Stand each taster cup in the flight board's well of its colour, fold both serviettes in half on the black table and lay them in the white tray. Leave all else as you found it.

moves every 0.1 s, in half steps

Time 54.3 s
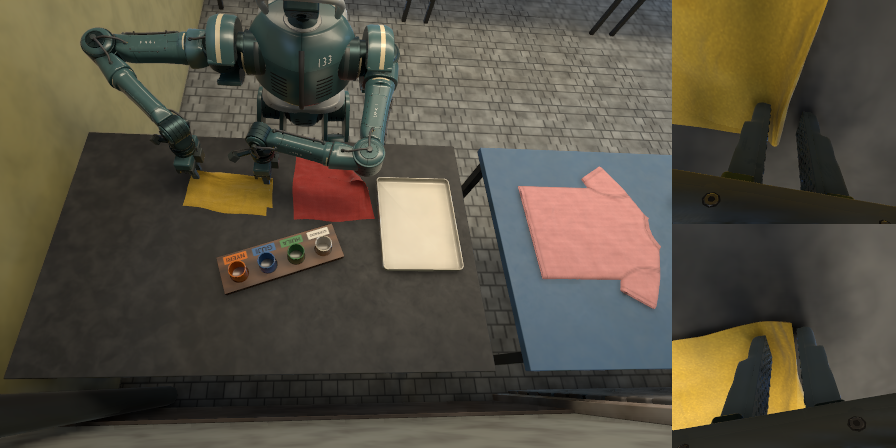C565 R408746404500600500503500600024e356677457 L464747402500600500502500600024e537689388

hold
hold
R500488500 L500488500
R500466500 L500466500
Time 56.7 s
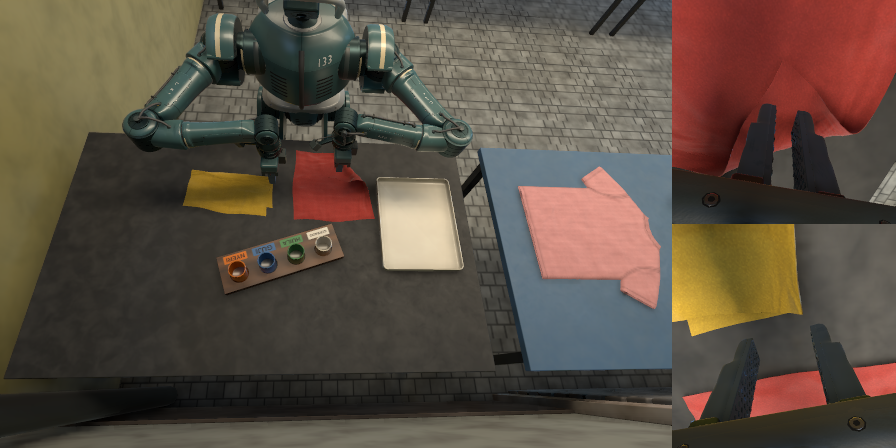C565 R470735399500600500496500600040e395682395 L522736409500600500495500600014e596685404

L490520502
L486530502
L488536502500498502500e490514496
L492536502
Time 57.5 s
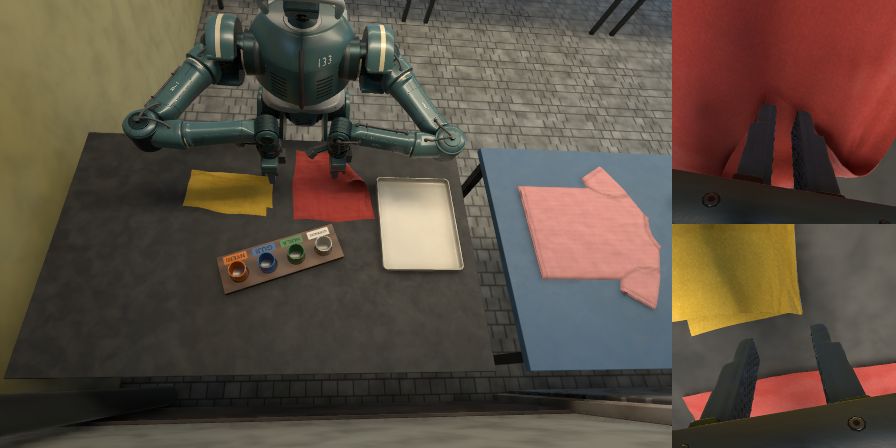C565 R470735399500600500496500600040e395682395 L519746409500600500494500600014e594690403

L500500500
hold
L498502500
L498506502
L500508502500502500500
L500506500
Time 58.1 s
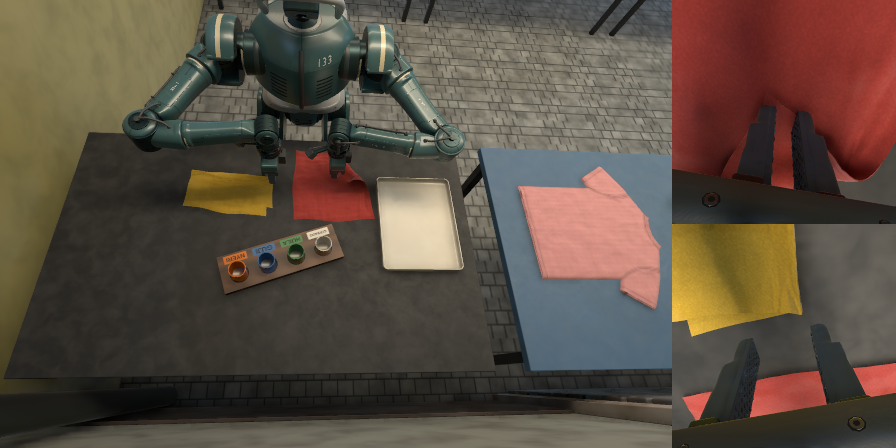C565 R470735399500600500496500600040e395682395 L519747410500600500495500600014e594691403

L500504500
L500504500
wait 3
L508504506
L520504516
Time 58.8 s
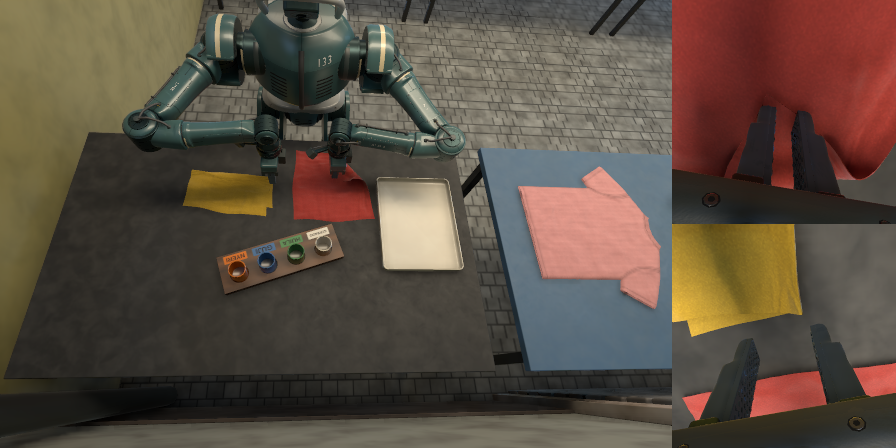C565 R470735399500600500496500600040e395682395 L520747410500600500495500600014e594691403

L532502526
L534504526
L522504516
hold
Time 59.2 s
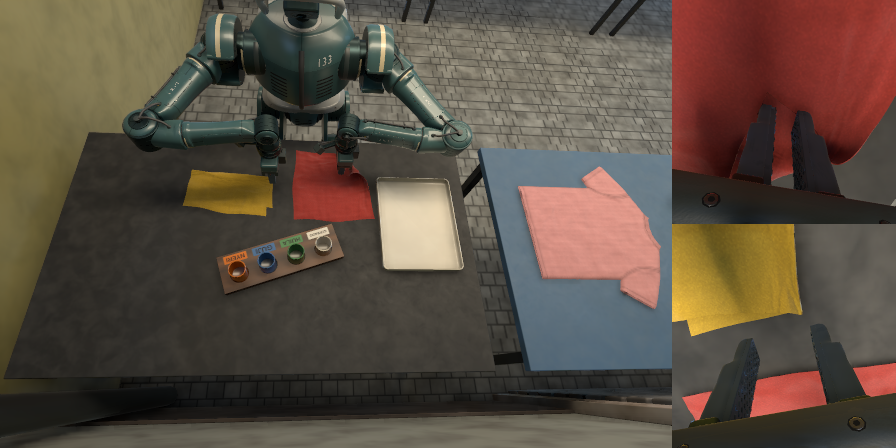C565 R470735399500600500496500600040e395682395 L525747414499600500495500600014e600690408

hold
L502504502
hold
R500500498
R500500494 L502504500 B498500500
R500500490 L502502494 B496500500
R500500488 L502502490 B493500500
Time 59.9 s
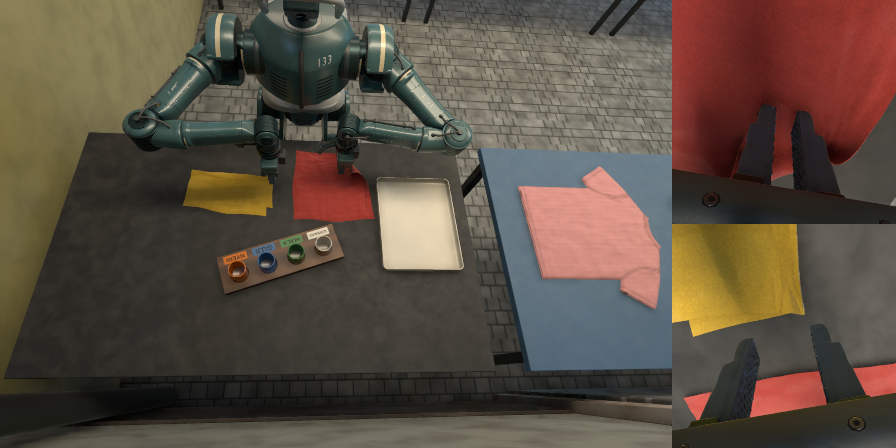C565 R470735399500600500497500600040e395682396 L525747414500600500495500600014e600690409

R500500484 L502504484 B491500500
R500500480 L502502480 B490500500
R500500476 L500502478 B489500500
R500500474 L500504474 B487500500
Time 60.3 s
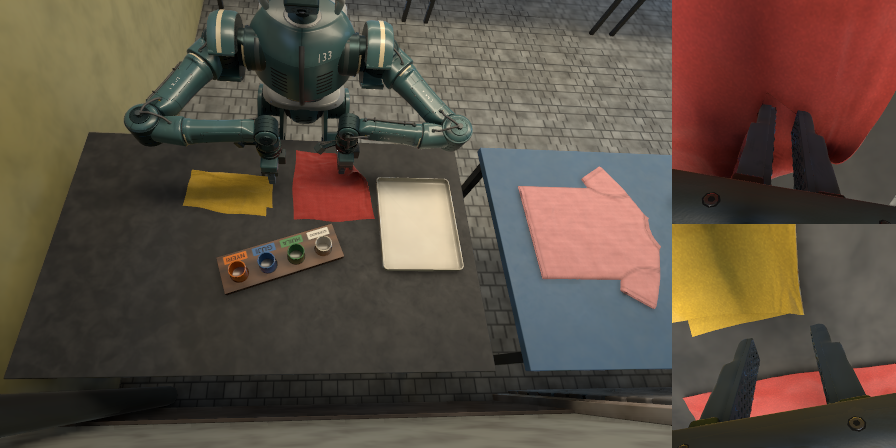C565 R470736399500600500496500600040e394682400 L525747414500600500495500600014e600690413

R500498472 L500502470 B485500500
R500498470 L500502468 B484500500
R500500468 L500502468 B484500500
R500500468 L500502468 B484500500
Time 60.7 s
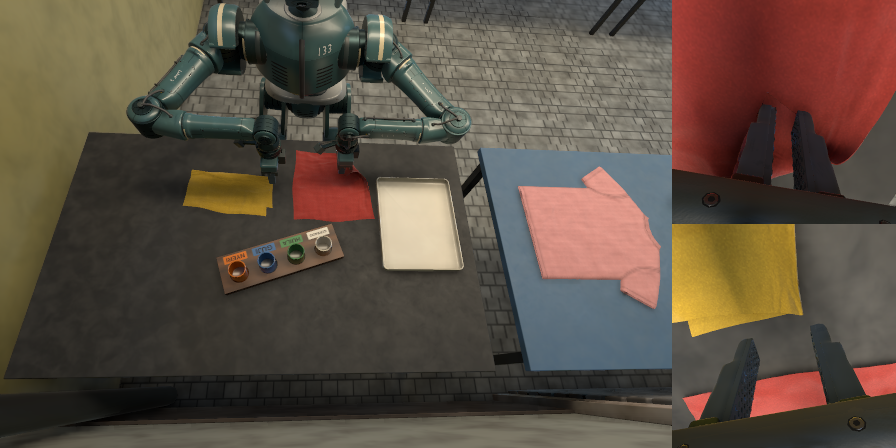C565 R470735399500600500496500600040e395682407 L525747415500600500495500600014e600689419

R500500468 L500502468 B484500500
R500500468 L500502468 B485500500
R500500470 L500502470 B485500500
R500500472 L500502472 B486500500
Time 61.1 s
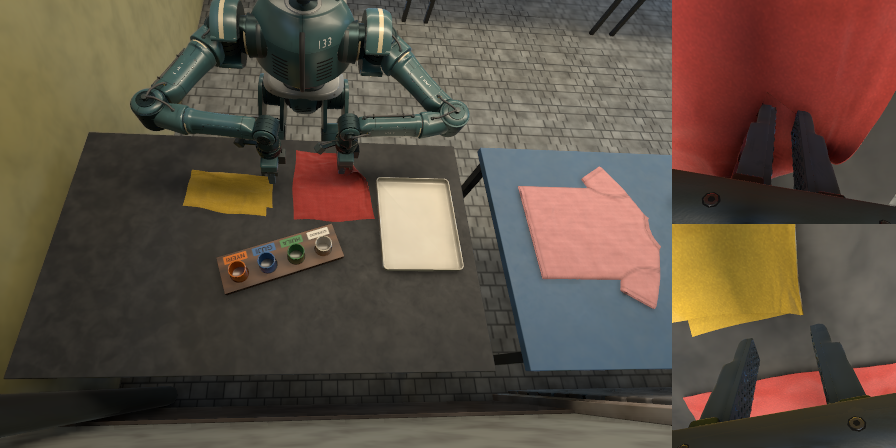C565 R470735399500600500496500600040e396682413 L525747415500600500495500600014e599688425

R500500474 L500502474 B487500499
R500500476 L498502476 B489500499
R500500480 L498502480 B490500500
R500500484 L500502484 B492500500
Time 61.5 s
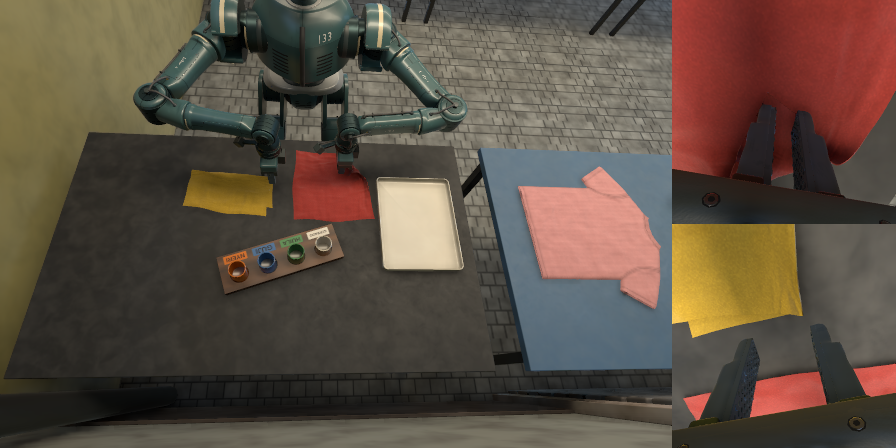C565 R470735399500600500497500600040e396682417 L525747415500600500495500600014e598688429

R500500488 L500502488 B494500500
R500502492 L500502492 B496500500
hold
hold
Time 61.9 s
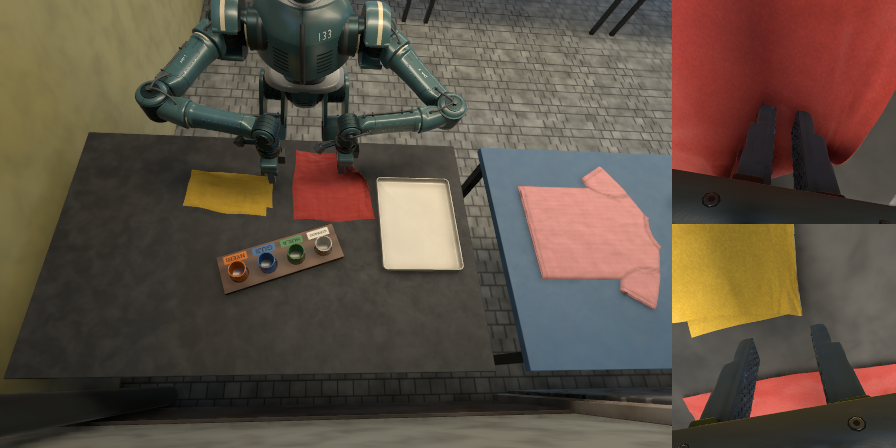C565 R470735399500600500497500600040e397682419 L525747415500600500495500600014e598688431

R500500500
hold
hold
L506500506
L520502516
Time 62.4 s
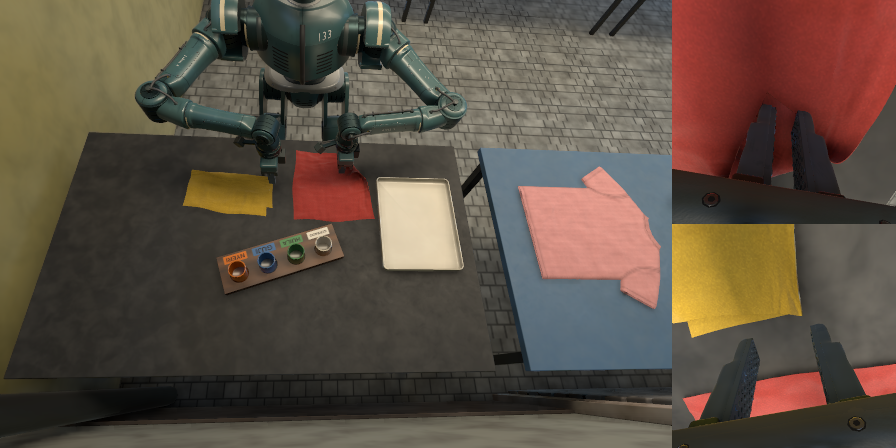C565 R470735399500600500497500600040e397682419 L526747415500600500495500600014e599688431

L532502526
L538502530
L538502530
L536504530
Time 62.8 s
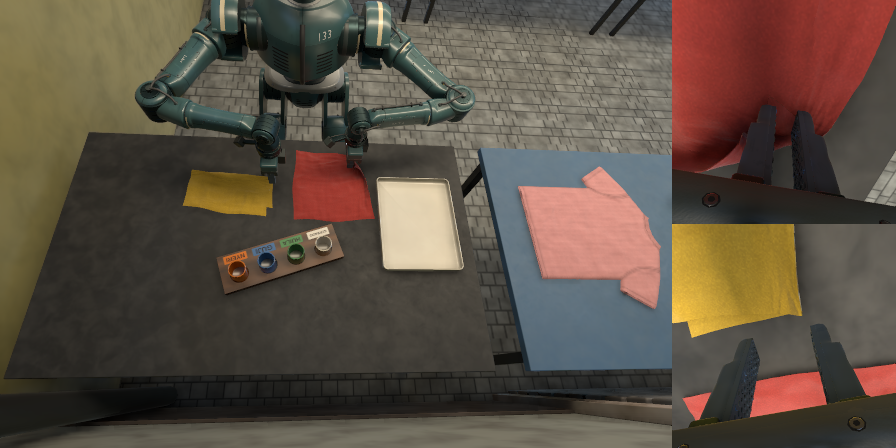C565 R470735399500600500497500600040e397682419 L534747421500600500495500600014e605687438

L528504524
L516504514
hold
hold
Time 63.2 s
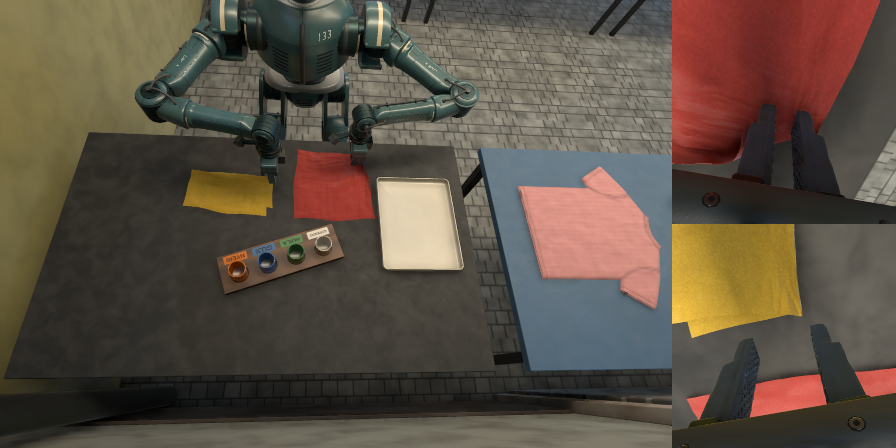C565 R470735399500600500497500600040e397682419 L536747424500600500495500600014e609687442

R526500500 L512484510
R554500501 L522464518
R578500501 L526446518
R588500499500498500500 L526440512500500500510
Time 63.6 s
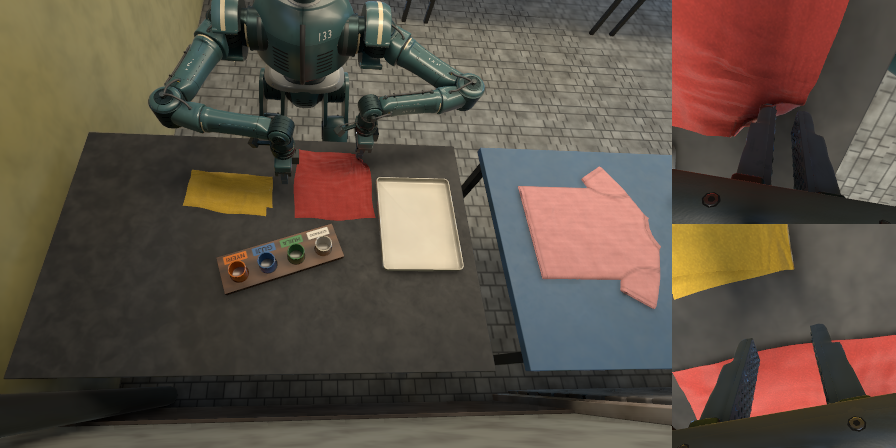C565 R482735399500600500496500600040e406682415 L540739427500600500495500600014e612684446

R580500499 L530452474
R562498501 L537476432500500500521
R532500500 L539496410
R510500500 L537506408502502498526
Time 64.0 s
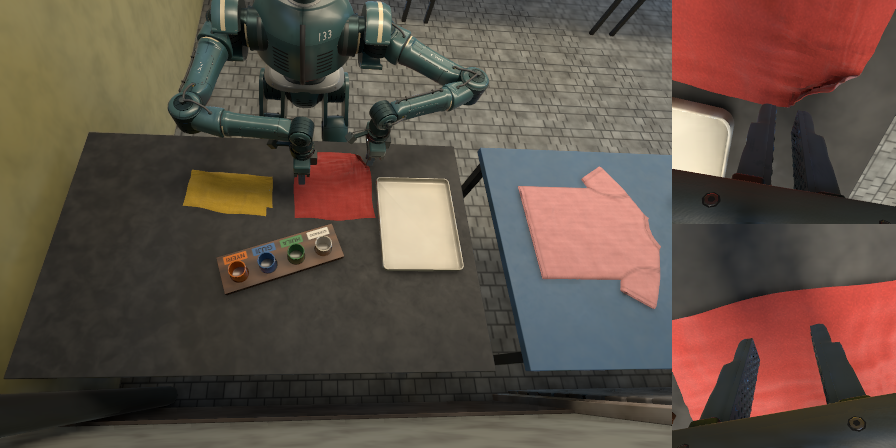C565 R493735399500600500496500600040e418682411 L548734413500600501495499600017e614680449

L529508422
L521508440e492496486
R500500500 L510504468
hold
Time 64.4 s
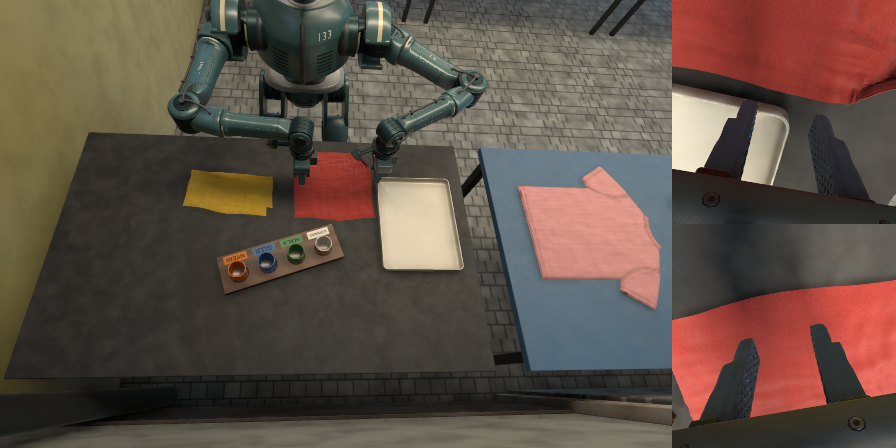C565 R493735399500600500496500600040e418683411 L552736403500600501496499600040e612680446

L500500500
hold
L496502502498500500496
L478502514
L454502527500500500496
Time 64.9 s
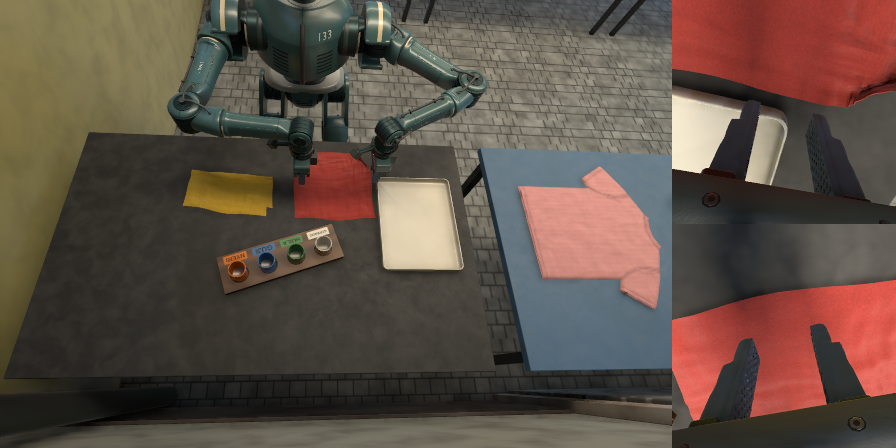C565 R493735399500600500496500600040e418682411 L550736404500600500496500600036e612680446

L432502541
L421506549500500500496
L435518549
L460534542502500500496
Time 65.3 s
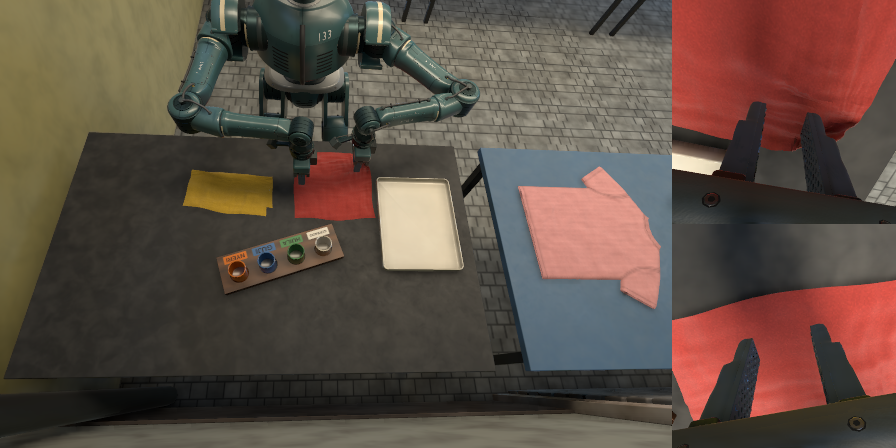C565 R493735399500600500496500600040e418682411 L536737413501600500496500600028e606683438

L492542532
L518540528500500502496
L534526530
L538514534500500500496
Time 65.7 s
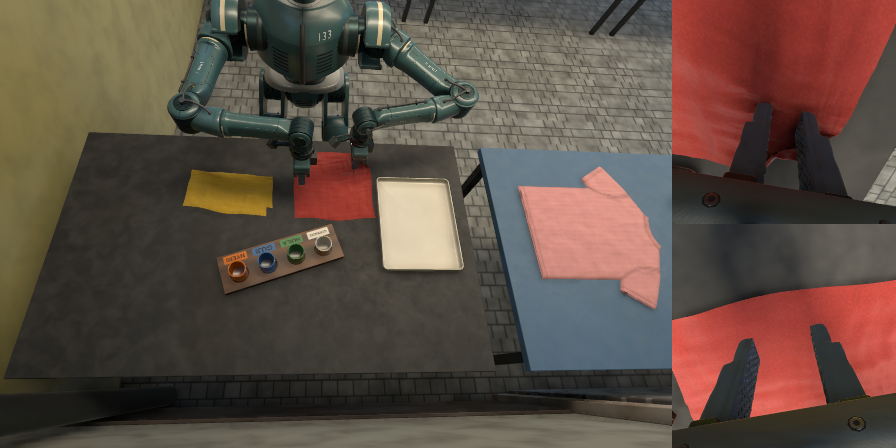C565 R493735399500600500496500600040e418683411 L538745420500600500496500600020e609686442

L540506534
L540504534
L540502536
L538496532500500500497
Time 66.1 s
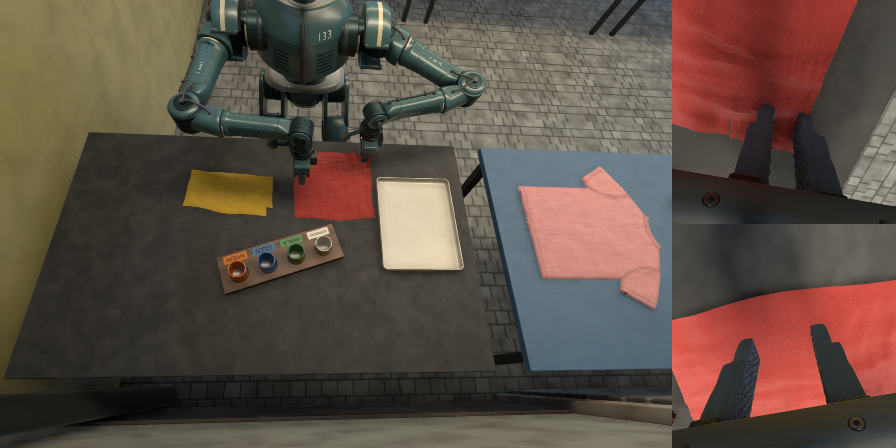C565 R493735399500600500496500600040e418683411 L546746428500600500496500600016e616685453

L526468516
L514442492500500500512
L507448450e496474484
L507470414500500500518
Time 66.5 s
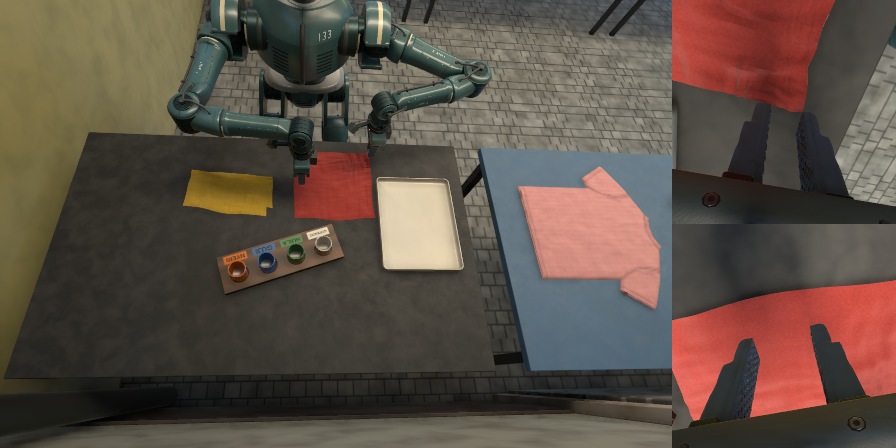C565 R493735399500600500496500600040e418683411 L550737426500600500496500600025e618680456

L509488396500502500500
L509494398498502500506
L507498414498502500500
L505498434
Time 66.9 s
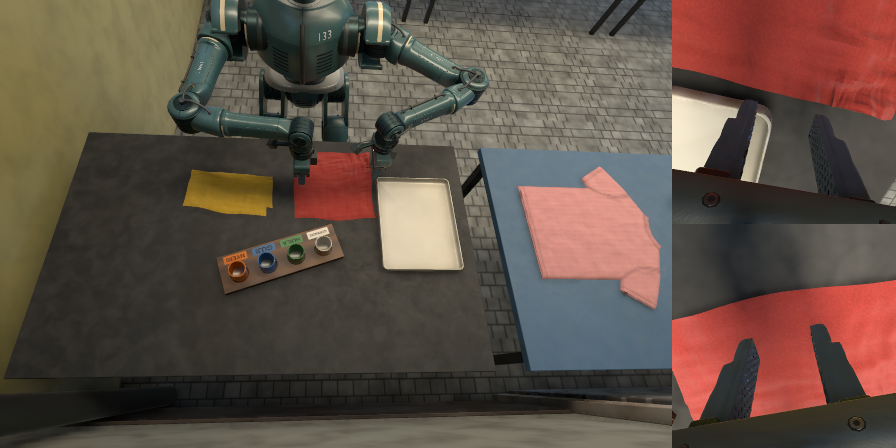C565 R493735399500600500496500600040e418682411 L552735405500600500497500600040e613680448

L504500464
L502500488
hold
hold
hold
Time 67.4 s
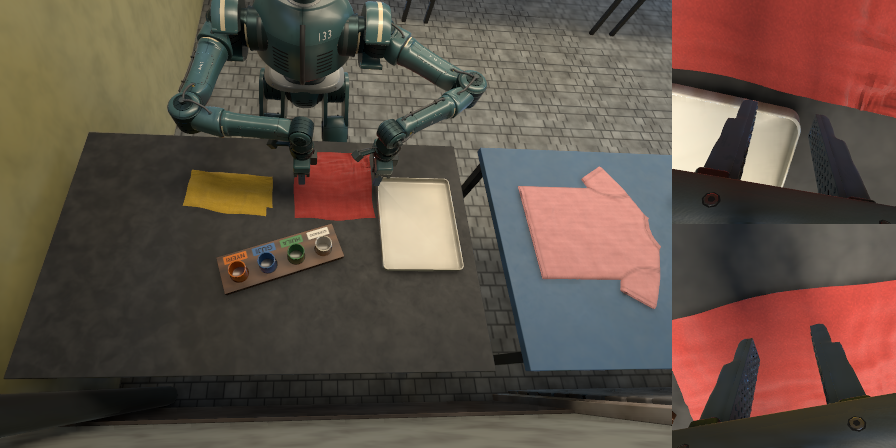C565 R493735399500600500496500600040e418683411 L552735401500600500497500600040e612680446

R496512504500502500500 L488512504
R492526506500504500500 L478526506500502500500
R488536508 L474536506
R490536508500504500500 L476538504
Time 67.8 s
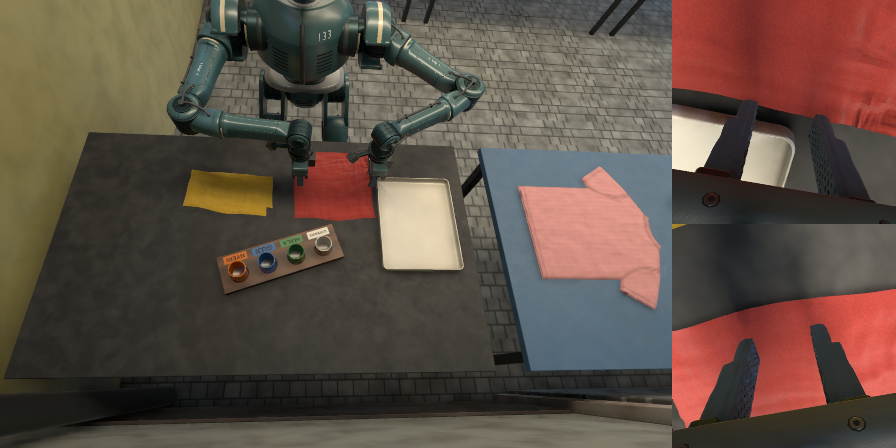C565 R492740400500600500498500600040e417685412 L549740401500600500498500600040e611682444

R494534506 L484536504
R498528502 L494528502
R498518500 L498516500
L498506500
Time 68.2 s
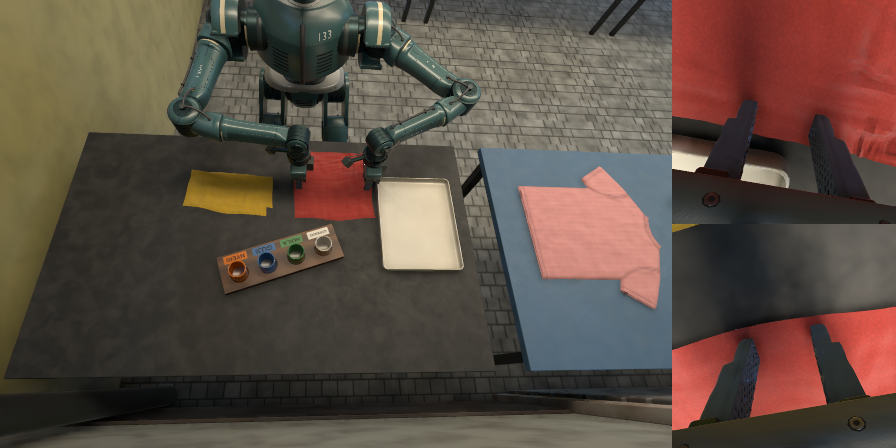C565 R491746401500600500499500600040e416688413 L546746402500600500498500600040e609685442

hold
hold
R500500500
R500506500 L502506500
R502512502 L502512500502500500500
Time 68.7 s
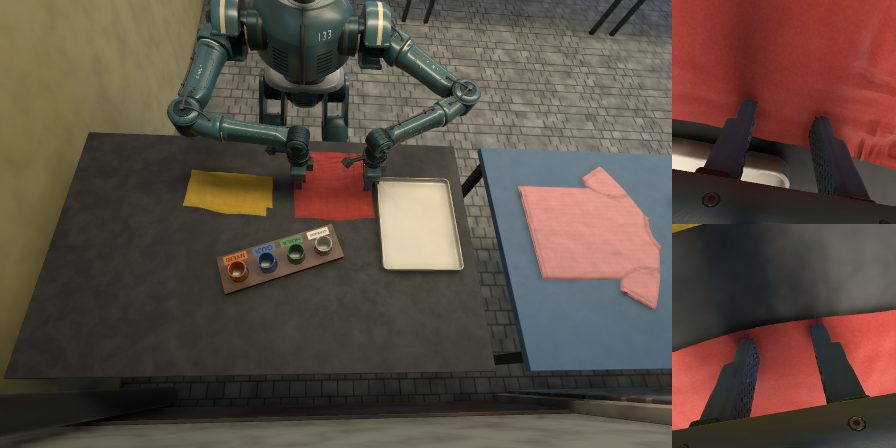C565 R491747401500600500499500600040e416688413 L546747402500600500498500600040e609685442

R502512500 L502514500
R502510500 L500510500
R502512500 L500512500
hold
hold
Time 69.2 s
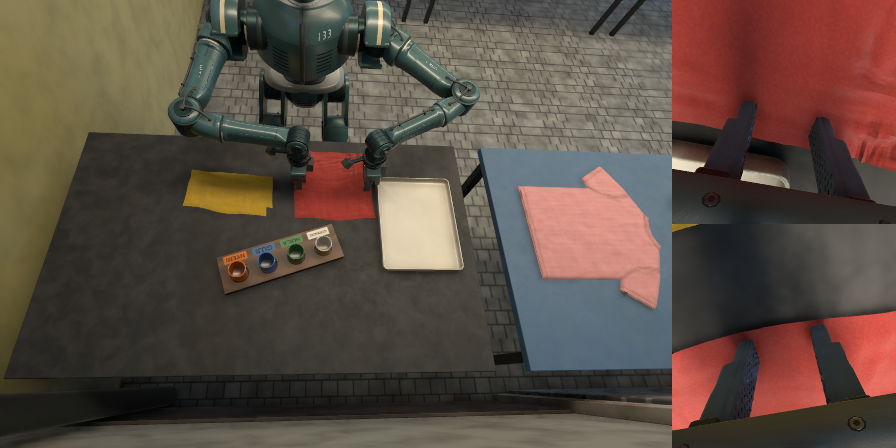C565 R491747401500600500499500600040e416689413 L547747402500600500498500600040e609686442

R502510500500500502496 L500510500500500500496
hold
R500508500500500500496
L500508498500500500496
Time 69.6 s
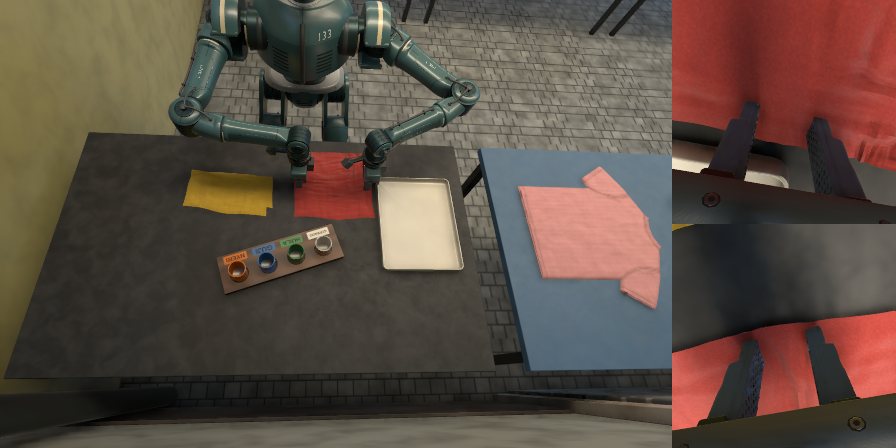C565 R491747401500600500499500600033e416689413 L546747402500600500498500600033e609686442

R500508498500500500496
L500508498500500500496
R500508498500500500496
L500508500500500500496
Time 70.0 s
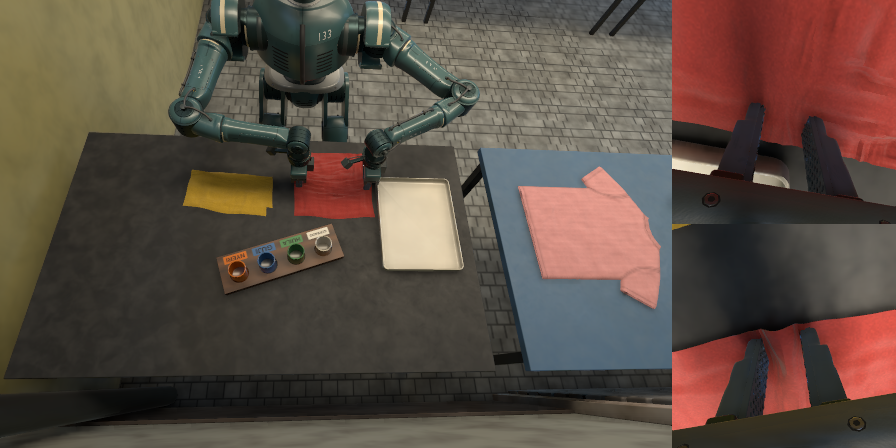C565 R491747401500600500498500600026e416689413 L546747402501600500498500600026e609686442

R500508498500500500496
L500508500500500502496
R500508500500500500496
L500510498500500500496
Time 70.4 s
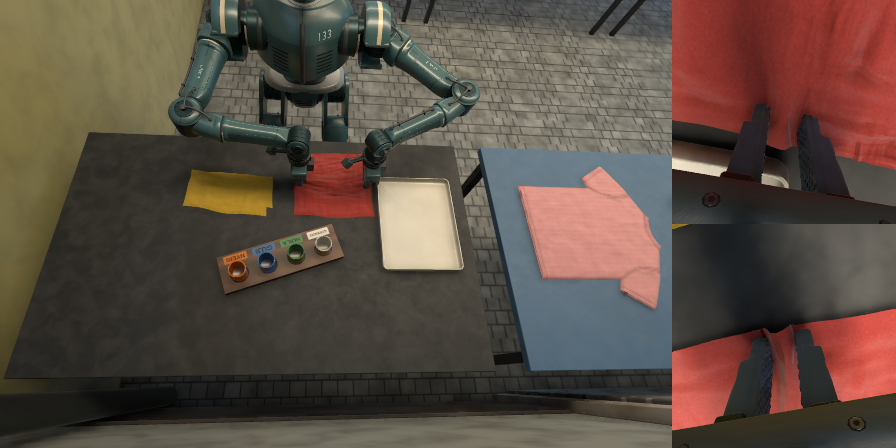C565 R491747401500600500498500600018e416689413 L546747402500600500498500600018e609686442

R500508498500500500496
L502508500500500500496
R500508498500500500496
L502510500502500500496
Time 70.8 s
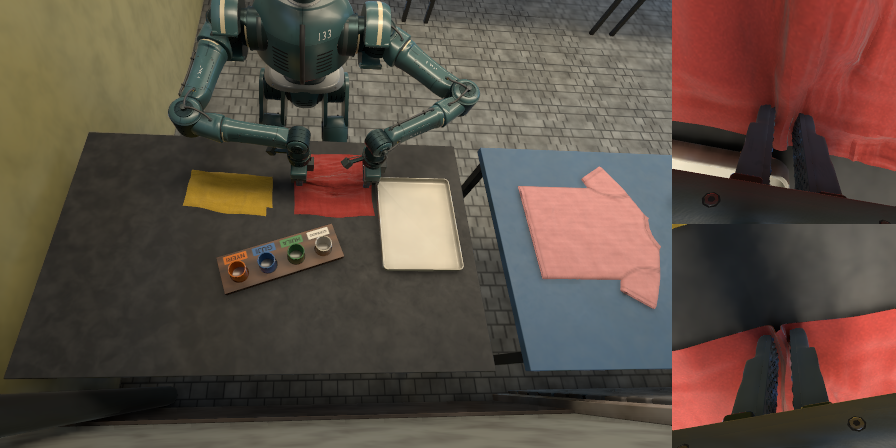C565 R491747401500600500498500600011e416689413 L546747402500600500498500600011e609686442

R498508498500500502497
L500510500500500500497
R498510498500500500497
L502508502502502500497
